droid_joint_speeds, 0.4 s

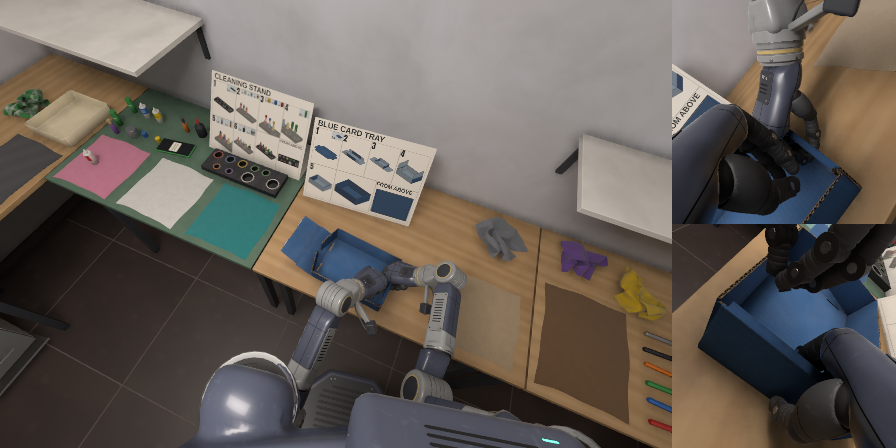R joints -39 28 47 72 20 -87 -84, 479 -30 16, 1 5 -100, 21 98 5, 5, tips 17 43 122, 21 63 124, 4 62 124, -13 62 121, -28 61 109. L joints 57 -5 -72 112 17 -68 -27, 418 30 101, 13 -11 -98, -76 63 -17, 0, tips 15 -40 125, 21 -54 125, 4 -55 125, -12 -55 122, -28 -57 109. Torso joints 600. Base. Camera 96 121 1004, 50 7 -86, 21 -98 5

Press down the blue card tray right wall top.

[0.00, 0.00, 0.00, 0.00, 0.00, 0.00, 0.00, 1.00, 0.000, 0.000, 0.000, 0.000, 0.000, 0.000, 0.000, 0.000, 0.000, 0.000, 0.000, 0.000, 0.000, 0.000, 0.000, -0.10, -0.51, -0.02, -0.03, -0.74, 0.31, 0.30, 1.00, 0.000, 0.000, 0.000, 0.000, 0.000, 0.000, 0.000, 0.000, 0.000, 0.000, 0.000, 0.000, 0.000, 0.000, 0.000, 0.001, 0.000, 0.000, 0.000]
